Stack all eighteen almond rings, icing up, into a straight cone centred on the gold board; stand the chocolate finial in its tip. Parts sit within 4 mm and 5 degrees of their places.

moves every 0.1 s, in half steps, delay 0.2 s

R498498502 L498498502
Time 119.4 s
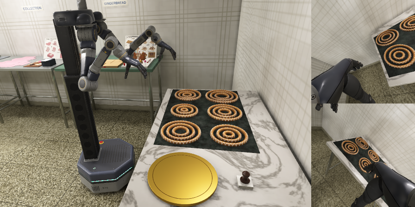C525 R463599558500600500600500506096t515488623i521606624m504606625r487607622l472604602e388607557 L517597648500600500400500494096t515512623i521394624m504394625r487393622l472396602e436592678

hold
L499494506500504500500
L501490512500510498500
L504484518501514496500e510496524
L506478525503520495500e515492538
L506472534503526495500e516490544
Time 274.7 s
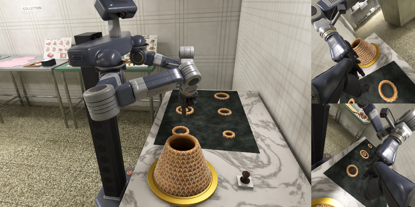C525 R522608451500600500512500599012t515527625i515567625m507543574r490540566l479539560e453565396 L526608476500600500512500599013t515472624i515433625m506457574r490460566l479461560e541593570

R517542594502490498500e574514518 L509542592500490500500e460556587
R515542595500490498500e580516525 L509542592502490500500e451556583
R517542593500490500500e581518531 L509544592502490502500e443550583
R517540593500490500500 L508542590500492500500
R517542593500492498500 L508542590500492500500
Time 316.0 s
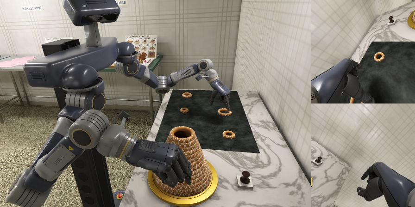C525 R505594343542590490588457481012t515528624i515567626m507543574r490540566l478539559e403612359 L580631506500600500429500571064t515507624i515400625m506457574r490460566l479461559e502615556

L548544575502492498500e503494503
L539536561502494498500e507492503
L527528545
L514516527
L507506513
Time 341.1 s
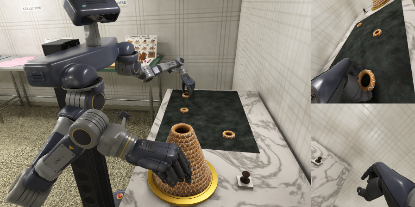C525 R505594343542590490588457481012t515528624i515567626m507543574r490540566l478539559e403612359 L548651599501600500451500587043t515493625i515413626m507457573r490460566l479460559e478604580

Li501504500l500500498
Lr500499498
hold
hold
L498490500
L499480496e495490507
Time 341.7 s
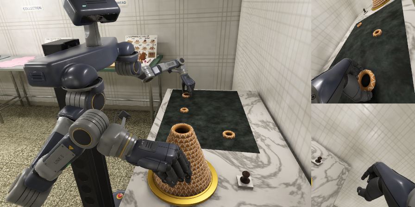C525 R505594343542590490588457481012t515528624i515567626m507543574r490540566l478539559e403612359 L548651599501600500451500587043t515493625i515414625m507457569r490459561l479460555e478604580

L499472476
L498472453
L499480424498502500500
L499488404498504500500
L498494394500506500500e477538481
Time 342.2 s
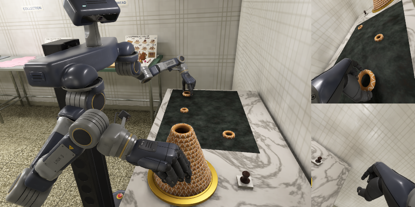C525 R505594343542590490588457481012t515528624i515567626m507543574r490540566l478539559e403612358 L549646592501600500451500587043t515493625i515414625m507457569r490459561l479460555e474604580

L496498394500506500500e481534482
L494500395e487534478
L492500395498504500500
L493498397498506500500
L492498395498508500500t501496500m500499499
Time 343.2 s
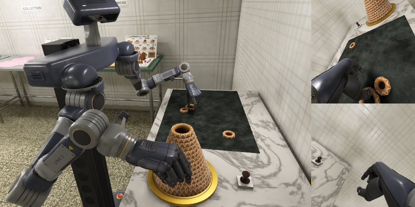C525 R505594343542590490588457481012t515528624i515567626m507543574r490540566l478539559e403612359 L546645537500600501461499592037t515488625i516418625m507456568r490459561l479460555e469622568

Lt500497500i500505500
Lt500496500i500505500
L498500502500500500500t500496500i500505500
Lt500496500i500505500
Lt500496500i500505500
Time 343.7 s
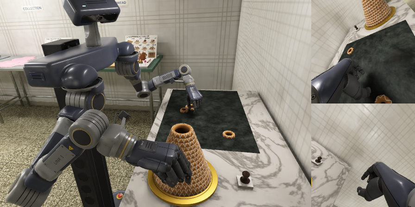C525 R505594343542590490588457481012t515528624i515567626m507543574r490540566l478539559e403612359 L545645525500600500463500593026t515482625i515426625m507457574r491460566l478461559e471624566

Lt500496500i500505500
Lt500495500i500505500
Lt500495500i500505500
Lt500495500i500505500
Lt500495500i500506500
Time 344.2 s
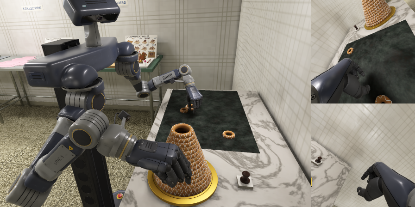C525 R505594343542590490588457481012t515528624i515567626m507543574r490540566l478539559e403612359 L545645525500600500463500593016t515476625i515434626m507457574r491460566l478461559e471624566

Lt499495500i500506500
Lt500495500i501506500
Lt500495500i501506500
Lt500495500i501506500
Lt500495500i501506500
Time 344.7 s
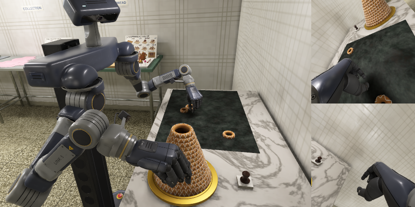C525 R505594343542590490588457481012t515528624i515567626m507543574r490540566l478539559e403612359 L545645525500600500463500593004t515468625i516443626m507457574r491460566l478461559e471624566

L498498500t500501500i500498500
L498490500t500511500i498484500
L498482502t500520500i498475501
L500478516t500525500i499472499
L502478536500498500500t500526500i500472499
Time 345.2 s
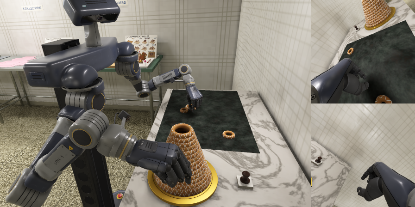C525 R505594343542590490588457481012t515528624i515567626m507543574r490540566l478539559e403612359 L545643525500600500464500593008t515471625i516439627m507457574r491460566l478461559e471624566

L503488557500494500500t500520500i500480499
L504502573500494500500t500511499
L505512575498494500500i500496499
L506518570500494500500e486492511
L505520556500496500500e488492511
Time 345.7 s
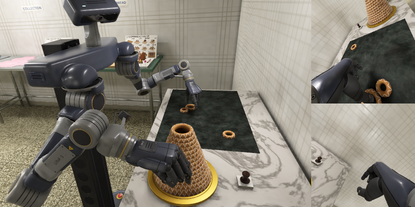C525 R505594343542590490588457481012t515528624i515567626m507543574r490540566l478539559e403612359 L546641538500600500460500592056t515502625i515405626m507457574r491460566l478461559e471621569

L501516541500496500500
L499510523
L498506511
L499502504
hold
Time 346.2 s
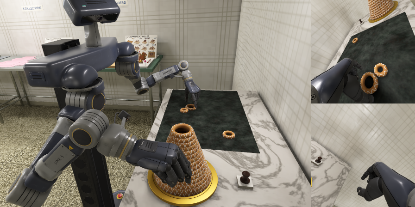C525 R505594343542590490588457481012t515528624i515567626m507543574r490540566l478539559e403612358 L547645550500600499457500590057t515502624i515404625m507457574r491460566l478461559e468620571

hold
hold
L498514500t500494500i500506500
L498526502
L498526502t500495500i500506500
L498518502t500495500i500506500
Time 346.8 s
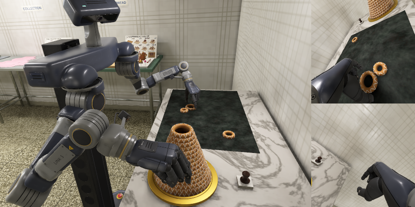C525 R505594343542590490588457481012t515528624i515567626m507543574r490540566l478539559e403612358 L547648550499600500457500590052t515499624i515407625m507457574r491460566l478461559e468621571

Lt500495500i500506500
L498502500t500495500i500506500
Lt500499500i500501500
Lt500496500i500505500m500500499
Lm500500497r500500498l501499498
Lt500495500r500500497
Li500505500m500500497l501500497
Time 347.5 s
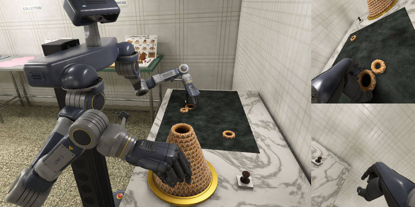C525 R505594343542590490588457481012t515528624i515567626m507543574r490540566l478539559e403612358 L547651551500600500457500590043t515494624i515414625m507457574r491460566l478461559e467622569

Lm500500497r499499498l500500498
Lr499499498
Ll500499499
hold
hold
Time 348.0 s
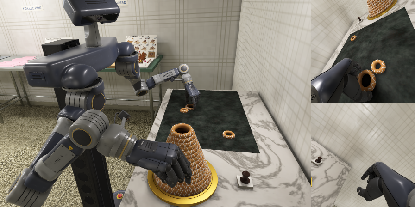C525 R505594343542590490588457481012t515528624i515567626m507543574r490540566l478539559e403612358 L547651551500600500457500590042t515493624i515415625m507457569r490459561l479460555e467622569

hold
hold
L498500502
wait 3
L498496500
L498490500
L500480500
L500474500
L499476494
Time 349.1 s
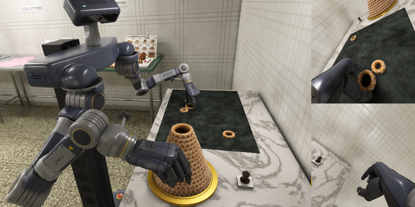C525 R505594343542590490588457481012t515528624i515567626m507543574r490540566l478539559e403612358 L547650551499600500457500590042t515493624i515415625m507457569r490459561l479460555e467622569

L499484486
L498490466500502498500
L499494443e505506493
L498496420500504500500
L497498404500506500500
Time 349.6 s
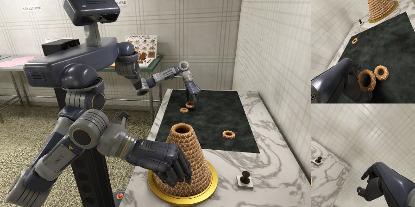C525 R505594343542590490588457481012t515528624i515567626m507543574r490540566l478539559e403612358 L548645545500600499458501591042t515493624i515415625m507457569r490459561l479460555e469621570

L495498399500506500500
L495498399500506500500
L493498397500506500500e525508482
L489500398500506500500e527506484
L487500398498506500500e530508479
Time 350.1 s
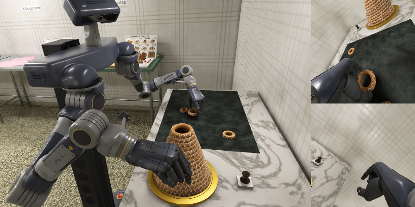C525 R505594343542590490588457481012t515528624i515567626m507543574r490540566l478539559e404612358 L547645519500600500462500593042t515493624i515415625m507457569r490459561l479460555e473625565

L485498399498508498500e533508476
L484498401500508498500e537504475
L482500402500508500500e541502472
L479498400498508500500e544500469
L477494401498508498500e548498469
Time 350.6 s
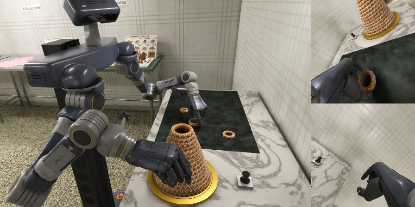C525 R505594343542590490588457481012t515528624i515567626m507543574r490540566l478539559e403612359 L544645490500600500469500595042t515493624i515415625m507457569r490459561l479460555e482626559

L476482405500508498500
L475468409500508498500
L477448419498506498500
L480432429498506500500
L480422439500506500500
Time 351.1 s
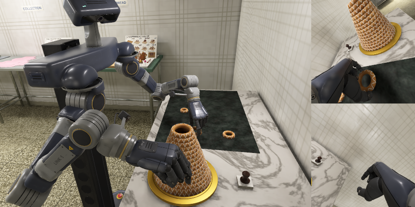C525 R505594343542590490588457481012t515528624i515567626m507543574r490540566l478539559e403612358 L538640464500600500476500597042t515493624i515415625m507457569r490459561l479460555e498624550

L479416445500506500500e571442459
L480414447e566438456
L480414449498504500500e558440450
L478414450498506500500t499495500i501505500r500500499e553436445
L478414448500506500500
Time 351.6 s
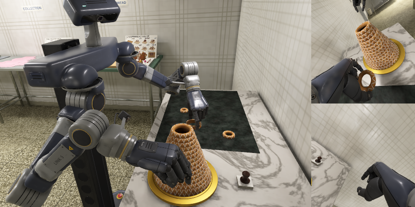C525 R505595343542590490588457481012t515528624i515567626m507543574r490540566l478539559e403612359 L532618447500600500481500598042t515493624i515415625m507457569r490459561l479460555e517610538

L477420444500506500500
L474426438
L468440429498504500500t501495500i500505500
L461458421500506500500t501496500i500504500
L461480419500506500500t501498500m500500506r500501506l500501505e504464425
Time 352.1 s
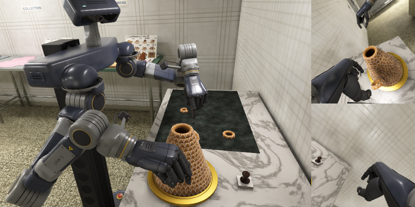C525 R505595343542590490588457481012t515528624i515567626m507543574r490540566l478539559e403612359 L526596430500600500486500599036t514489624i516420625m507457569r490459561l479460555e529592520

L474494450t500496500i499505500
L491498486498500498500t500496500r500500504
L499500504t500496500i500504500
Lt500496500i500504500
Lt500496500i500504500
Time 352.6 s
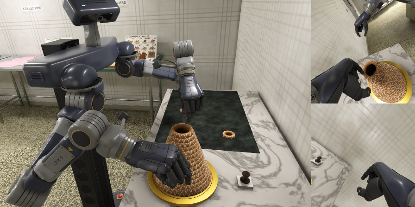C525 R505595342542590490588457480012t515528624i515567626m507543574r490540566l478539559e403612359 L520592416500600500489500599026t515483624i515426625m507457574r490460566l478461560e531584505

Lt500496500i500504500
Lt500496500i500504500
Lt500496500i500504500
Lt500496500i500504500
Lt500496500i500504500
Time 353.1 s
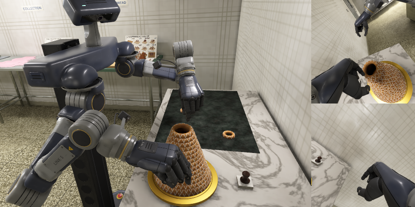C525 R505595342542590490588457481012t515528624i515567626m507543574r490540566l478539559e403612359 L520592416500600500489500599018t515477624i515432625m507457574r490460566l478461560e531584506

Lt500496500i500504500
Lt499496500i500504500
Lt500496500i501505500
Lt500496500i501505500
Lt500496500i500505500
